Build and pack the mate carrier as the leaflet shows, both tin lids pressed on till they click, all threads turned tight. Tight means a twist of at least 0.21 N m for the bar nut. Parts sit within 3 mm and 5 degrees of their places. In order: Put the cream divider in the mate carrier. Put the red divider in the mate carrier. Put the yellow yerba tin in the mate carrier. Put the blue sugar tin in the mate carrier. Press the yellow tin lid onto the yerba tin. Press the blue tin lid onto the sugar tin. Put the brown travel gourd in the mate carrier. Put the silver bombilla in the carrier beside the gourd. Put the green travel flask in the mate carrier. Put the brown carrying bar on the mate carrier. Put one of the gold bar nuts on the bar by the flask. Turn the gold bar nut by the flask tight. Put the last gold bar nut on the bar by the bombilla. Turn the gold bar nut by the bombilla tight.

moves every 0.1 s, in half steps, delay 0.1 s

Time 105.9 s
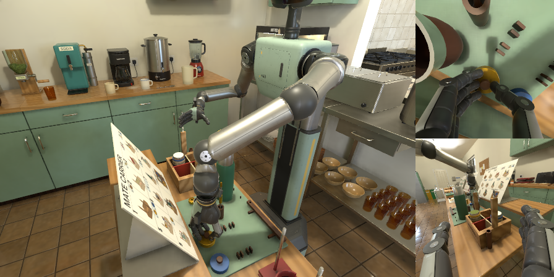C529 R484623522493503400400500507126t500425645i523574647m500574647r477574647e557611626 L501660377500600500582500443014t500516644i523489645m500484647r477489645e563551396

Lt500472485i500512495m500519493r500512495
Lt500476487m500522492
Lt500480490i500504499m500525491r500503499
Lt500483492i500500501m500525491
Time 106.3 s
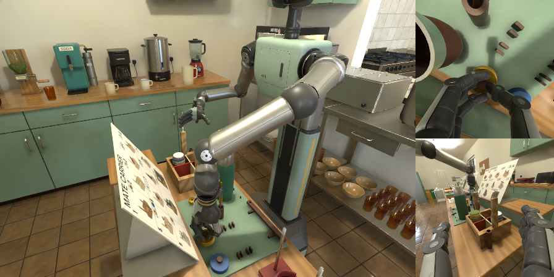C529 R484623522493503400400500507126t500425645i523574647m500574647r477574647e557611626 L501660377500600500582500443012t500510643i523500641m500480648r477500641e564550396

Lt500485493i500498501m500522493r500498501
Lt500487494m500521493
L502500502t500489495i500497501m500520493r500497502
L502484502t500490495i500497501m500522492
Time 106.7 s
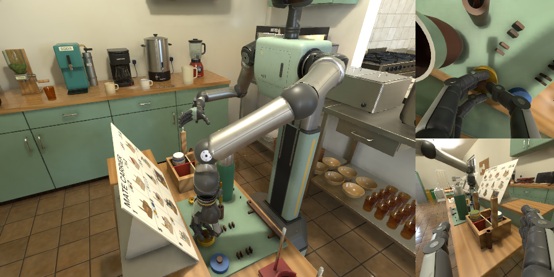C529 R484623522493503400400500507126t500425645i523574647m500574647r477574647e557611626 L501660377500600501582500443013t500510643i523498642m500480648r477498642e564550396

L502464502t500490496r500497501
L502434500r500499501
L504408502i500499501
L504394502
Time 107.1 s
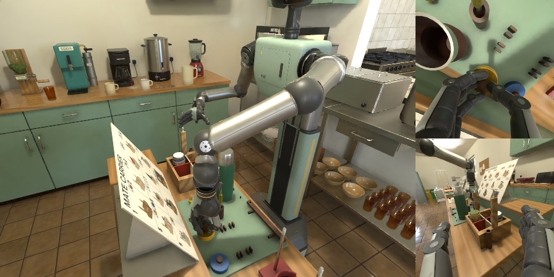C529 R484623522493503400400500507126t500425645i523574647m500574647r477574647e557611626 L501647377500600500582500443013t500512644i523496643m500481648r477496644e567543393

L502394504t500490496m500521493r500499500e508436499
L501392512500502498500m500520493
L501396524500504498500t500491496i500499500m500519493
L499408548500508498500t500492497m500518494
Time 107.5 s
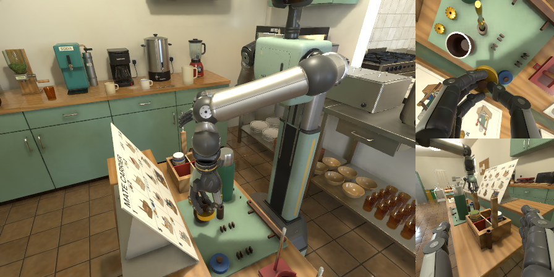C529 R484623522493503400400500507126t500425645i523574647m500574647r477574647e557611626 L501624380500600500581500442013t500512644i523496644m500481648r477495644e570529393

L498424571500512500500m500519493r500499501e503450510
L496442587500516500500i500499501e494450517
L497458599500518500500e490462517
L496468605502518498500m500518493e484472520
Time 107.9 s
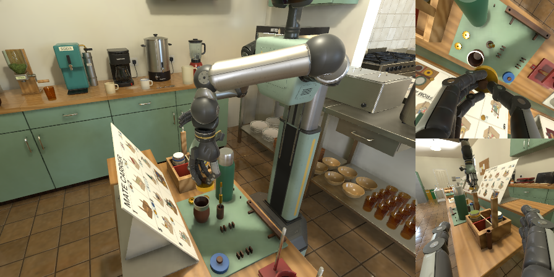C529 R484623522493503400400500507126t500425645i523574647m500574647r477574647e557611626 L500611397500600499574500433013t500513645i523494644m500482648r477494644e571519395

L494470605502518500500t500492497m500516494r500499500e477464529
L494472605502518500500t500493497i500499500m500515494e476464533
L496472605500518500500m500516494e474472533
L496470605500518500500t500494497m500517493r500499500e472476533
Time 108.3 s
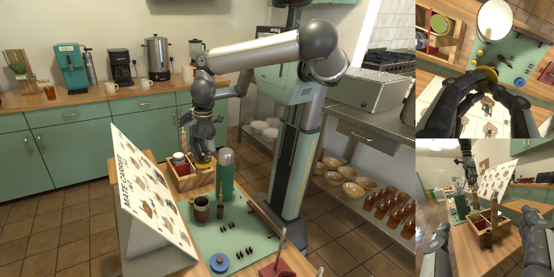C529 R484623522493503400400500507126t500425645i523574647m500574647r477574647e557611626 L498605420500600499565499424014t500513645i523494644m500482648r477494644e567512401

L496470605502518500500t500492497m500517494e469464544
L496472605502518500500i500501500r500501500e467464550
L496474605502518500500t500489495m500517493e467474548
L495476603502518500500t500488495i500502499
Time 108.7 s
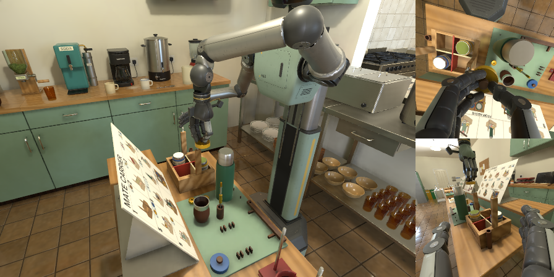C529 R484623522493503400400500507126t500425645i523574647m500574647r477574647e557611626 L497600440500600500555500417014t500514645i523494644m500483648r477494645e562506408

L495486603500518500500m500518493r500501499
L496522587500516500500t500489496
L498560569500512500500
L500588536502506500500e462548516
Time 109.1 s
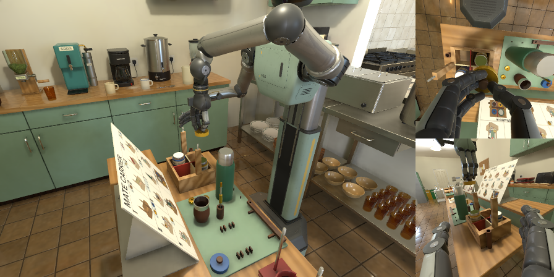C529 R484623522493503400400500507126t500425645i523574647m500574647r477574647e557611626 L495604462501600499544499410013t500514645i523495644m500483648r477495644e551507420

L501600510e470562499
L502598500e473570495
L504592498e478564498
L502568500
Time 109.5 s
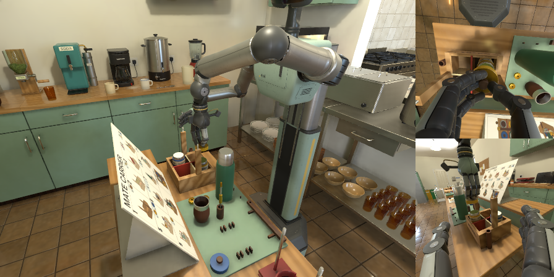C529 R484623522493503400400500507126t500425645i523574647m500574647r477574647e557611626 L495623463501600500543500410013t500514645i523495644m500483648r477495644e546517420

L502544500
L502520500
hold
hold
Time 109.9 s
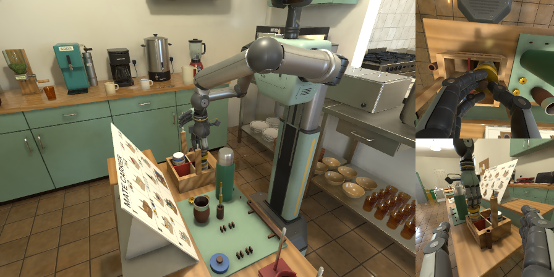C529 R484623522493503400400500507126t500425645i523574647m500574647r477574647e557611626 L495632463501600500543500410013t500514645i523495644m500483648r477495644e544524420

hold
hold
hold
L504498500
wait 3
L503502492504500502500
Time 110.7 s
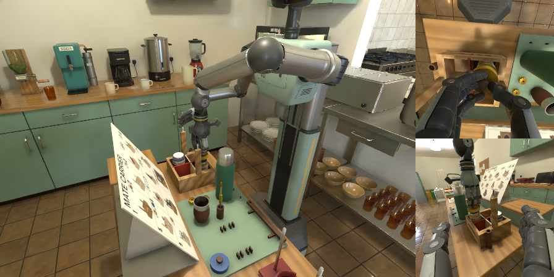C529 R484623522493503400400500507126t500425645i523574647m500574647r477574647e557611626 L495631463501600500543500410013t500514645i523495644m500483648r477495644e544524420

L502508486508500503500
L503514488506500503500
L503518494
L502520498
